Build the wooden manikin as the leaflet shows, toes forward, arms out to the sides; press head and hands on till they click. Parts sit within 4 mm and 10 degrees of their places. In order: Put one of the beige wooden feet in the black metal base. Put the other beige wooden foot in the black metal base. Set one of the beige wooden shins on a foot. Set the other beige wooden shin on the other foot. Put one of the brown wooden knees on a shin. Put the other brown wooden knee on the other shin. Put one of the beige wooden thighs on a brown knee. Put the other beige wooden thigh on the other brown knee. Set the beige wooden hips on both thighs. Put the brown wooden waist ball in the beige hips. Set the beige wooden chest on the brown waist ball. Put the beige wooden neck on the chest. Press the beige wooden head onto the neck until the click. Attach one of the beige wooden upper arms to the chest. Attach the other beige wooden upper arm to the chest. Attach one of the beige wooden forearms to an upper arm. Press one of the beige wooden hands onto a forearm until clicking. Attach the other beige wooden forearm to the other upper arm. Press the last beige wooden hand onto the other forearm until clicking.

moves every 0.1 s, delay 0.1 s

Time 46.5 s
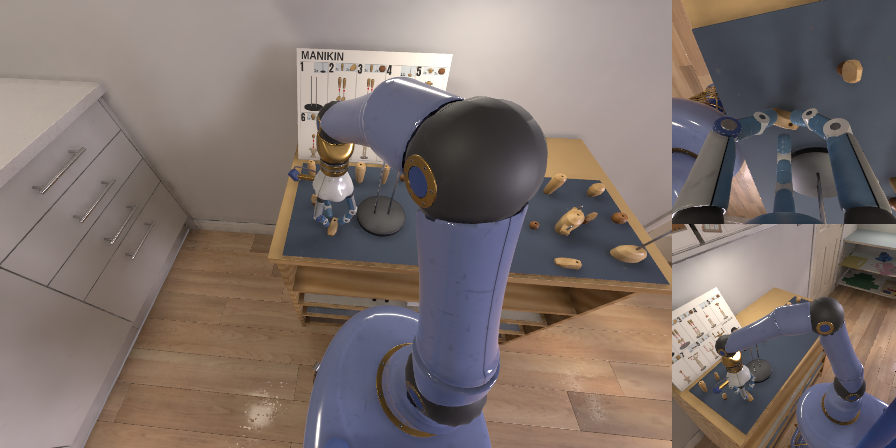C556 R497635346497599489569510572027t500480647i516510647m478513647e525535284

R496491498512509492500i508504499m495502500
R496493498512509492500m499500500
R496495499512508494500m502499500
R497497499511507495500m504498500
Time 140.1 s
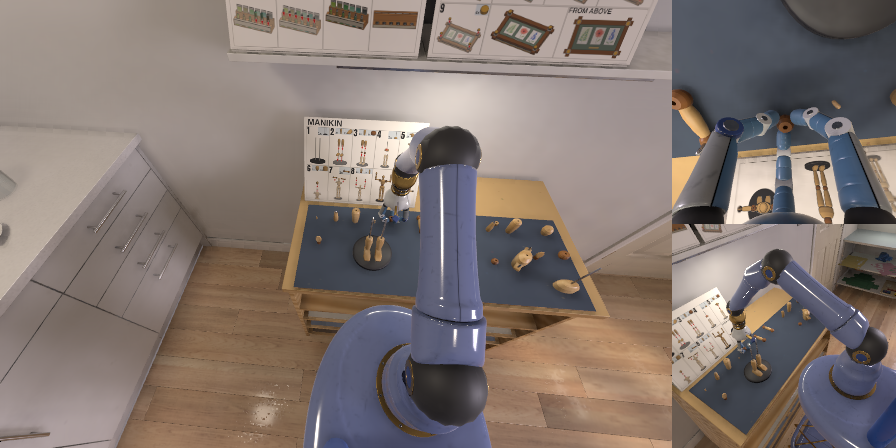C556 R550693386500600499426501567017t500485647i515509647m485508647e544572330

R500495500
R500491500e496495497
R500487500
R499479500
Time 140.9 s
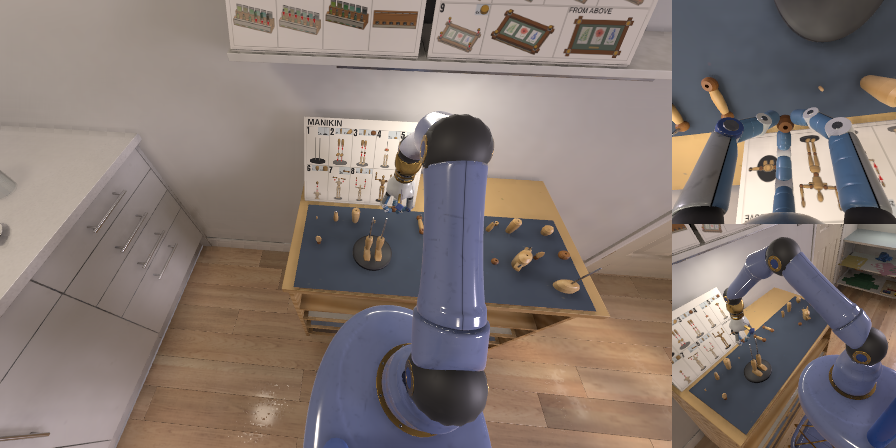C556 R550671386500600500426500567017t500485647i515509647m485509646e542561322

R490451487
R485453479
R480457472
R474462465
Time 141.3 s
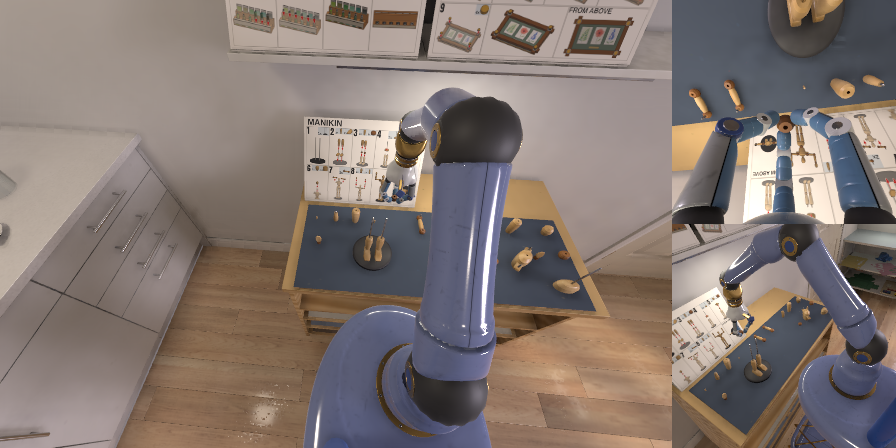C556 R544653378500600500426500567017t500485647i515509647m485508646e539548309

R471466460
R470471459
R472475461
R477479468
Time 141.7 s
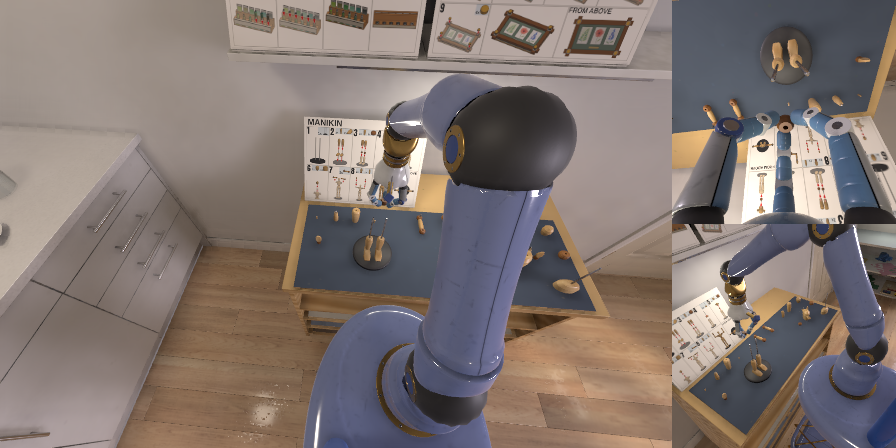C556 R532640361500600500426500568017t500485647i515509647m485508646e536537291

R482483475
R488489484
R492494491
R496498495
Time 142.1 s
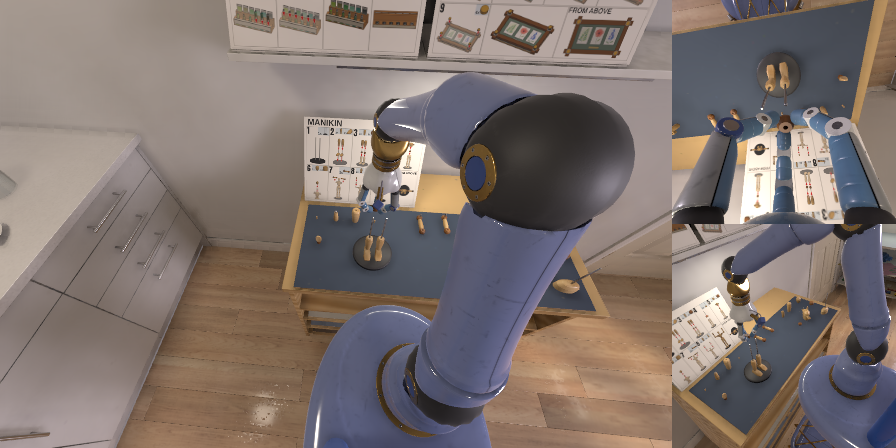C556 R526635354500600500426500568017t500485647i515509647m485508646e535534283

R499499498
Rt500505498i492497496
hold
hold
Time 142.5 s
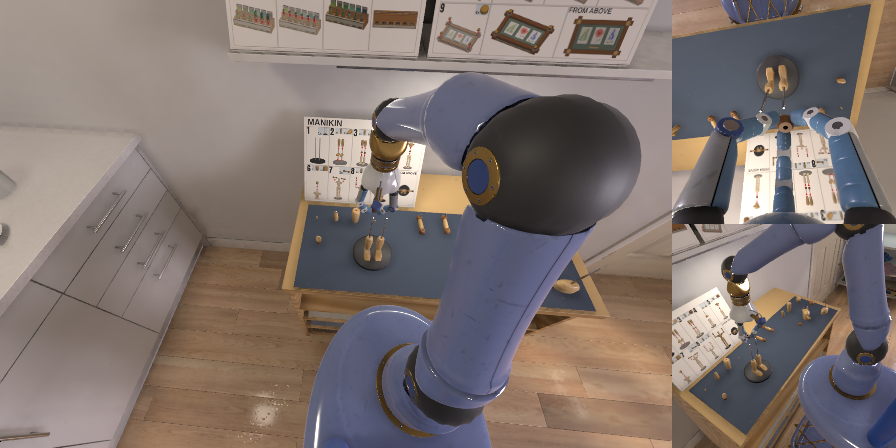C556 R526635353500600499426501567017t500485647i515509646m485508646e535534282

hold
hold
R500502500
R500504500
R501508500
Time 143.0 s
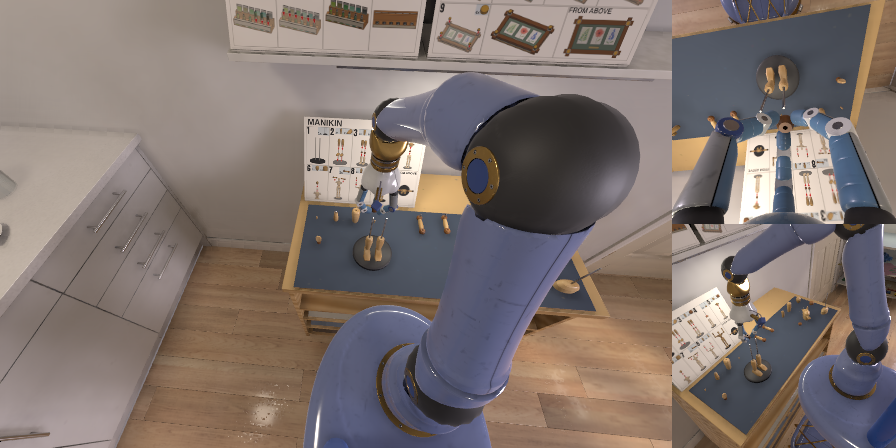C556 R526636353500600499426501567017t500485647i515509646m485508646e535534283

R501510499501500501500
R501512500
R501511499501501500500
R500510500
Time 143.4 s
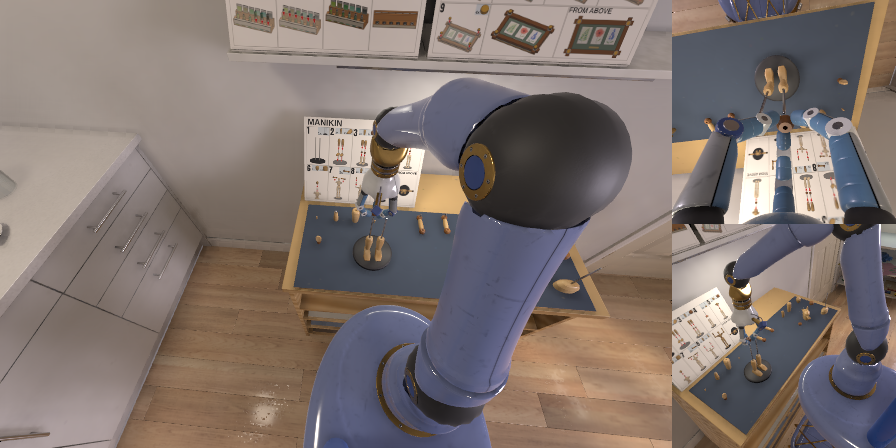C556 R526640353499600500426499568017t500485647i515509646m485508646e535534285

R500508500
R500507500
R500505500m508497497
R500503500
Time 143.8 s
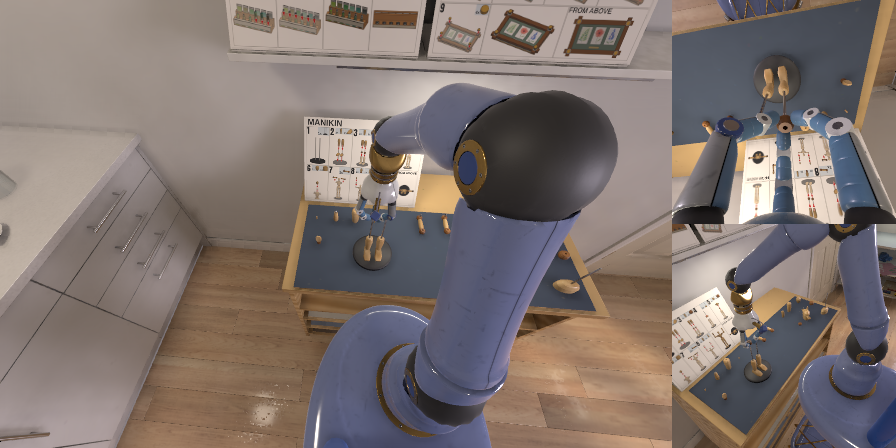C556 R526644353500600500427499568017t500485647i515509646m485508647e535535286

R500502500
hold
hold
R500500500
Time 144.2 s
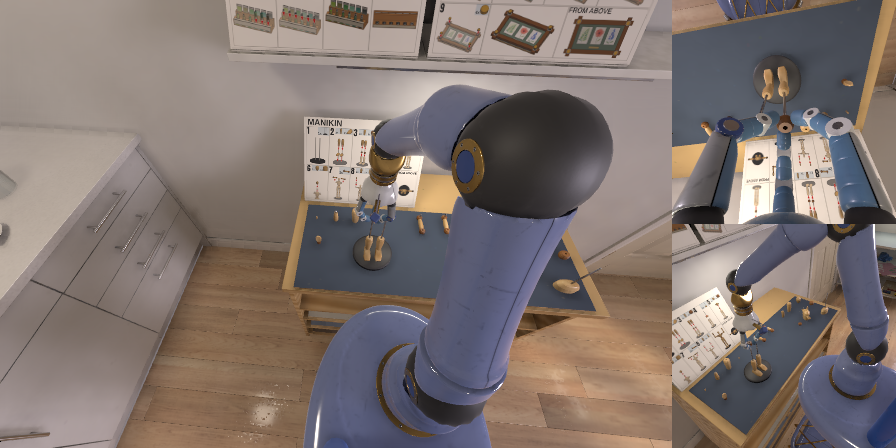C556 R526644353500600501427499568017t500485647i515509646m485509647e535535286

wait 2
R500503500
R500506500
R500512500
R500517500
R500522500
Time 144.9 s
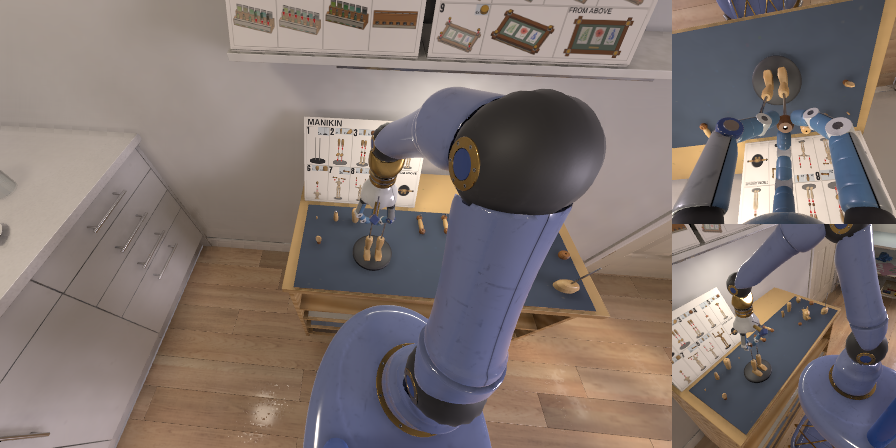C556 R526648353500600500427499568017t500485647i515509646m485509647e534536289

R500525500
R500526500
R500525500
R500523500
